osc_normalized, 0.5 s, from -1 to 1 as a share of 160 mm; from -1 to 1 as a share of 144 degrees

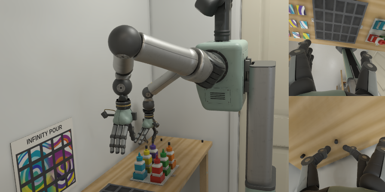R 570 -443 877, 0 1 -100, 48 88 0, 31, tips 0 -26 145, 23 103 129, 0 23 146, -23 101 131. L 392 274 1126, 0 0 -100, 0 -100 0, 126, tips 0 76 145, 23 -74 147, 0 -74 147, -23 -74 147. Base. Camera -159 1394 1575, 37 -91 -20, -93 -37 -4

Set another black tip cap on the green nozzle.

[-0.003, -0.004, -0.178, 0.000, 0.000, 0.000, 0.64, 0.000, 0.026, 0.000, 0.000, 0.000, 0.000, 0.000, -0.024, 0.001, 0.000, 0.000, 0.000, 0.002, 0.000, -0.001, 0.000, 0.000, 0.000, -1.00, 0.000, 0.000, 0.000, 0.000, 0.000, 0.000, 0.000, 0.000, 0.000, 0.000, 0.000, 0.000, 0.000, 0.000, 0.000]
